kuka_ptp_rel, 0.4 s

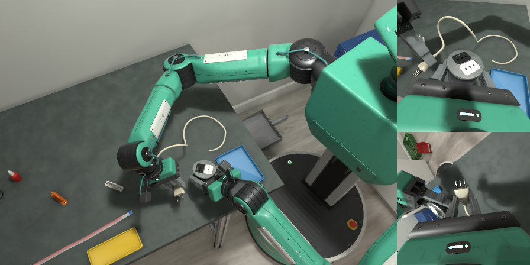R joints 71 44 -64 88 -75 104 -15, 582 -236 108, -35 34 -88, 78 -41 -47, 26. L joints 54 9 -67 105 -124 55 -13, 491 -223 101, 13 -83 -54, -98 -2 -21, 69. Torso joints 552. Camera 755 108 1067, -31 -41 -86, -79 61 -1

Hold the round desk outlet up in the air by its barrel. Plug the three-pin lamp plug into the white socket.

R: PTP_REL {A1 0.71, A2 3.07, A3 -0.47, A4 2.64, A5 15.28, A6 1.18, A7 12.29}
R: GRIP(0.0)
L: PTP_REL {A1 5.09, A2 1.81, A3 -0.93, A4 5.09, A5 -1.66, A6 7.72, A7 1.57}
L: GRIP(59.4)
SET_torso({t1 -1.0})
